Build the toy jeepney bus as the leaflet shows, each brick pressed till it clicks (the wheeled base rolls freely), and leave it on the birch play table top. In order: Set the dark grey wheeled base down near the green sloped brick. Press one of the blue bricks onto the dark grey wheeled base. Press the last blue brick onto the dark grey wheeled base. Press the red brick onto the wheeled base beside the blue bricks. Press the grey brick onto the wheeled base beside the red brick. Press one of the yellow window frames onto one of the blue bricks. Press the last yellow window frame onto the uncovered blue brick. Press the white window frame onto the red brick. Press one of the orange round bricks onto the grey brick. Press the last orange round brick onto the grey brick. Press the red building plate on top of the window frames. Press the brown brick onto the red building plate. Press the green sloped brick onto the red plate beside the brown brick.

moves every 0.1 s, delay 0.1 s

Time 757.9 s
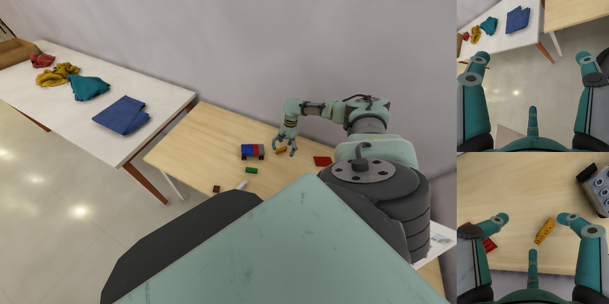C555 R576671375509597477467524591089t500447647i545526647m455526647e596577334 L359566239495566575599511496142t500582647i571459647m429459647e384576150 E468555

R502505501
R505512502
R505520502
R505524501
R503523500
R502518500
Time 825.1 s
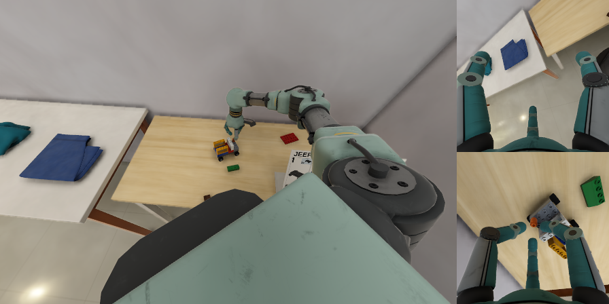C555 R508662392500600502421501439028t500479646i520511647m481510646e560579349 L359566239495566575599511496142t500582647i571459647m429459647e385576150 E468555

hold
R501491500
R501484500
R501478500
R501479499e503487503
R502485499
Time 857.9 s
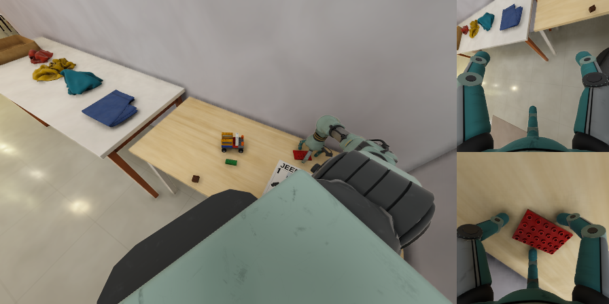C555 R612686376500600500400500506087t500448647i545526647m455526647e604598312 L358566232491566574599511501142t500582647i571459647m429459647e388576144 E465555

Rt500505500i496497500m504498500
Rt500505500i496498500m504498500
Rt500505499i495498499m504498500
Rt500505497i495498497m504497498
Rt500505495i496498496m504497497
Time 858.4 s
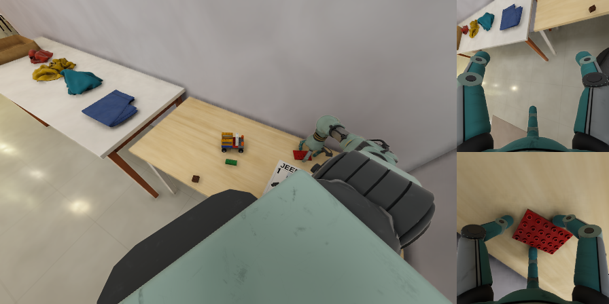C555 R612686376500600500400500506070t500458645i537521645m462522646e605598312 L358566232491566574599511501142t500582647i571459647m429459647e388576144 E465555

Rt500505494i495497494m504498495
Rt500505494i495497494m505498494
Rt500505494i496497494m505498494
Ri500501501m501500501
hold
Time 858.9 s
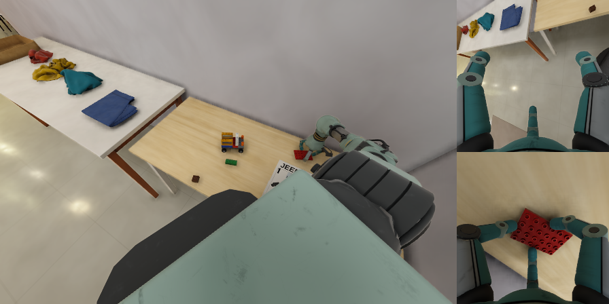C555 R612686376500600500400500506061t500465637i535519639m464520640e604598312 L358566232491566574599511501142t500582647i571459647m429459647e388576144 E465555

Rt500501499
Rt500501499
Rt500501498
Rt500501502i496498499m504498499
Rt500501503i492495498m508496498
Rt500504502i488493496m512493496
Ri487494496m513494496
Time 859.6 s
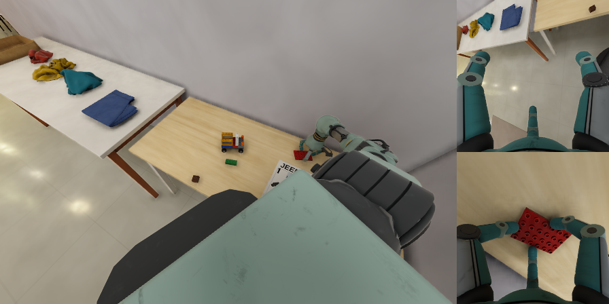C555 R612686376500600500400500506058t500468638i535517641m464518643e604598312 L358566232491566574599511501142t500582647i571459647m429459647e388576144 E465555

Rt500504499
hold
Rm513497497
hold
Ri487496496
R500497499
R500494499m513498497
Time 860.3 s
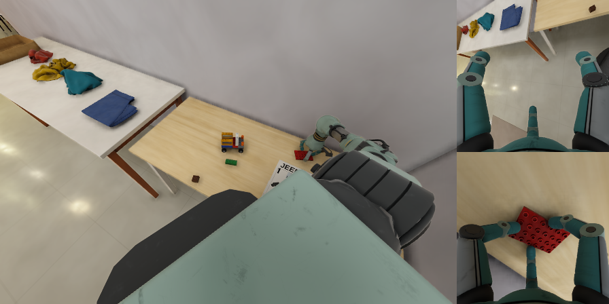C555 R612686376500600500400500506056t500469637i535517641m464516642e605598312 L358566232491566574599511501142t500582647i571459647m429459647e388576144 E465555

R500490499
R500488499
R500487499
R501486499
R501483499
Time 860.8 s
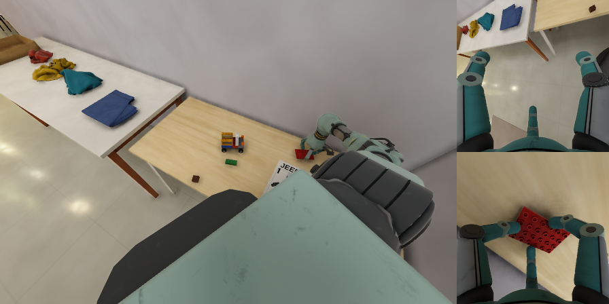C555 R611682376500600500400500506056t500469637i535517641m464516642e607595311 L358566232491566574599511501142t500582647i571459647m429459647e388576144 E465555

R501481499
R500483499m514498497
R500489499
hold
hold
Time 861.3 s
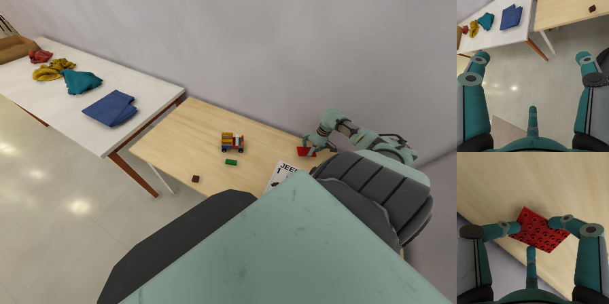C555 R612676376500600500400500506056t500469637i535517641m464516643e610591311 L358566232491566574599511501142t500582647i571459647m429459647e388576144 E465555

hold
R494484500
R487470501m514499497
R473458504500499500500
R460456505
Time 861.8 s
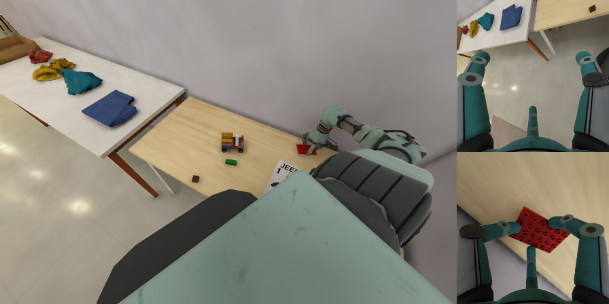C555 R606666377500600500400500506056t500469637i535517641m465517643e613586311 L358566232491566574599512501142t500582647i571459647m429459647e388575144 E465555

R449459507
R443464508
R440470509e489491521
R438474509500499501500e483500524
R437478509e478510523
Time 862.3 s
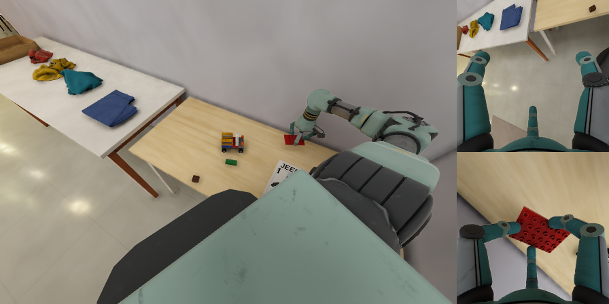C555 R583653381501600500400501505056t500469637i535517641m465517643e611579318 L358566232491566574599511501142t500582647i571459647m429459647e388576144 E465555

R436481509500499501500e472517525
R435485509
R433488510
R433491511500499501500
R432493511
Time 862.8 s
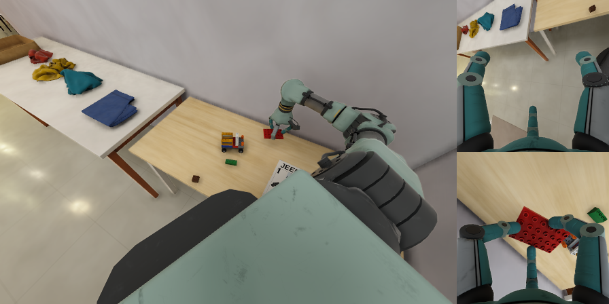C555 R554647385500600500400500504056t500469637i535517641m465517643e597587329 L358566232491566574599511501142t500582647i571459647m429459647e388576144 E465555

R433497510
R433500510500499500500
R434505510e440521520
R434510510
R436517509501499500500
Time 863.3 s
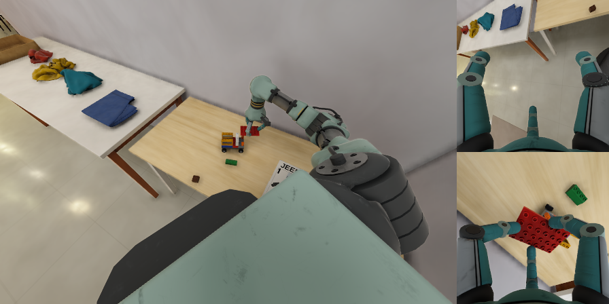C555 R522650390500600499400500503056t500469637i535517641m465517643e573596339 L358566231491566574599511501142t500582647i571459647m429459647e389576144 E465555

R441523508
R454528506
R469529504t500501500
R485521502
hold
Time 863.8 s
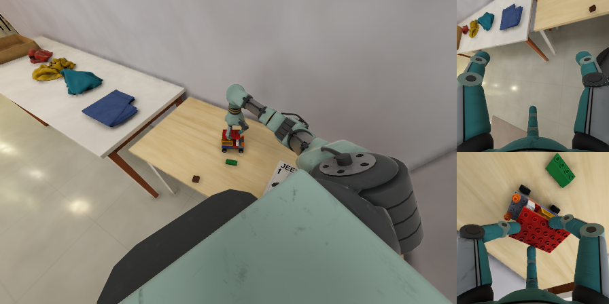C555 R506660393500600499400500502056t500469638i535516641m465517643e554602341 L359566231491566574599511501142t500582647i571459647m429459647e389576144 E465555

Rt500502499
hold
R501499499
hold
R501500500
R502501500500501500500
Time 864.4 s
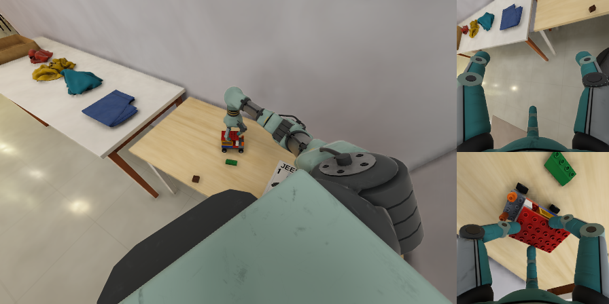C555 R506662393500600500400500502056t500469637i535516641m465517643e553603340 L359566231491566574599511501142t500582647i571459647m429459647e389576144 E465555

R502501500
R502502499
hold
R501502499
R501502500
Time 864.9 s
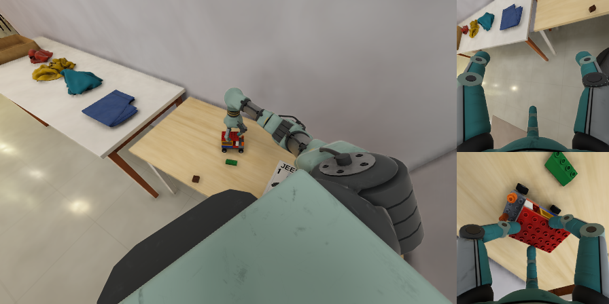C555 R506663393500600500400500503056t500469637i535516641m465517643e553603340 L359566231491566574599511501142t500582647i571459647m429459647e389576144 E465555

hold
hold
hold
hold
R501503499
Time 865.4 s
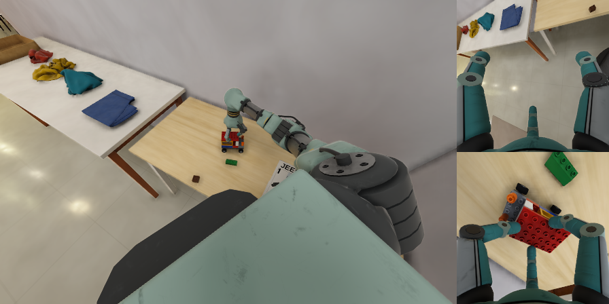C555 R506663393500600500400500503056t500470637i535516641m465517643e553603340 L359566231491566574599511501142t500582647i571459647m429459647e389576144 E465555

R501505499t500501500i486497497
R502507499
R502508499i486498497
R502510499
R502512499
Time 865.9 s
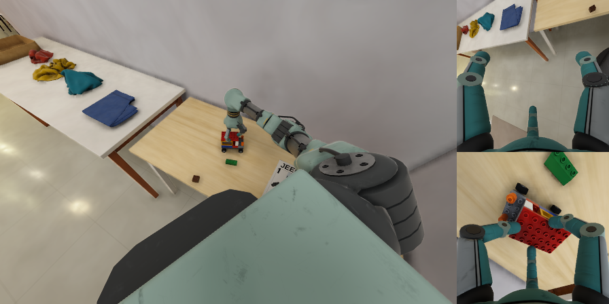C555 R505664394499600501400499503056t500470637i536516641m465517642e552604341 L358566232491566574599511501142t500582647i571459647m429459647e389576145 E465555

hold
Rt500501500i486497497m512496497
hold
hold
hold
R503511499
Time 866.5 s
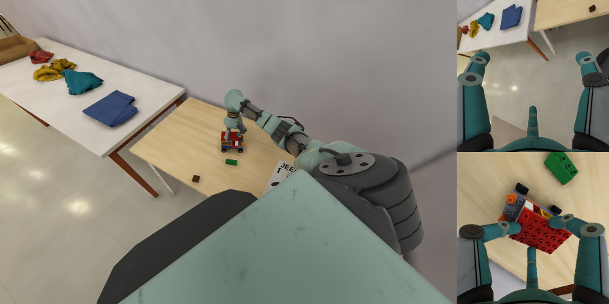C555 R505664394499600501400499503056t500470637i536516641m465517642e552604341 L359566232491566574599511501142t500582647i571459647m429459647e389576145 E465555

R503512499
R503513499
R503514499
R503514499
R503514499
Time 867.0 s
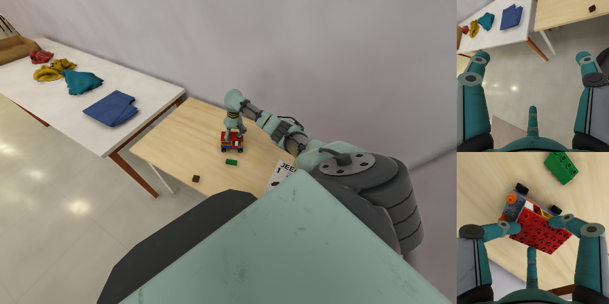C555 R505664395499600501400499504056t500470636i536516641m465517641e551604342 L359566232491566575599511501142t500582647i571459647m429459647e389576146 E465555

hold
R504514499
hold
hold
R503508499499500496500t500507498i478492494m520491495
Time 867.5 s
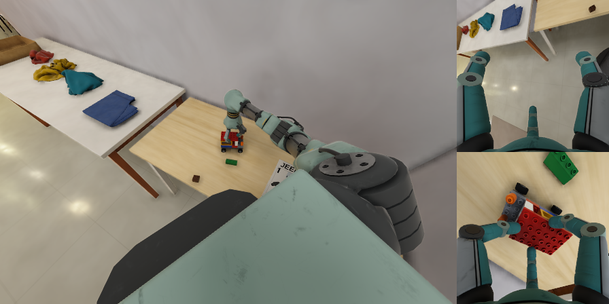C555 R505665395499600501400499504057t500469637i536516640m465517641e551604342 L359566232491566575599511501142t500582647i571459647m429459647e389576146 E465555

R503504499499500493500t500515494i469487487m530486488
R502506499499500490500t500517493i467486485m532485486
R501510499499500488500t500518492
R502513499499500489500t500518490
R503517498499499490500t500518490
